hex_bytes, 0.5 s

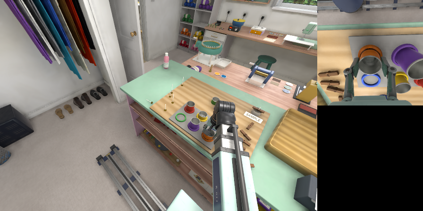R 306 663 381, 0 100 0, -73 0 69, 55. Base. Camera 724, 0 74 68, 100 0 0

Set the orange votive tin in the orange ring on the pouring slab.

7FF80085380080080036E800800800
